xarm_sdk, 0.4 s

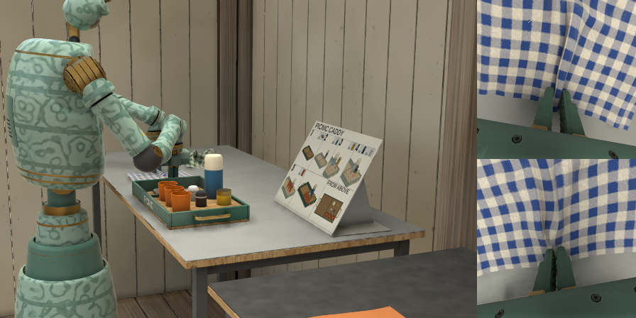R 393 -28 14, 0 11 -99, 100 2 0, 4. L 396 211 15, 0 -14 -99, -100 -2 0, 11. Base. Camera -256 -2318 556, 36 91 -19, 93 -37 0
right.set_servo_cartesian([393.3, -28.2, 14.4, 179.9, -6.4, 91.0])
right.set_gripper_position(33)
left.set_servo_cartesian([396.1, 210.7, 15.1, 179.9, -8.1, -88.9])
left.set_gripper_position(83)
base.move(0.0, 0.0, 0.0)

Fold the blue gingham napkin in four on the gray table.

right.set_servo_cartesian([396.7, -28.3, 31.1, 180.0, -6.1, 91.0])
right.set_gripper_position(4)
left.set_servo_cartesian([398.9, 211.2, 32.3, 179.9, -8.0, -88.9])
left.set_gripper_position(42)
base.move(0.0, 0.1, 0.0)
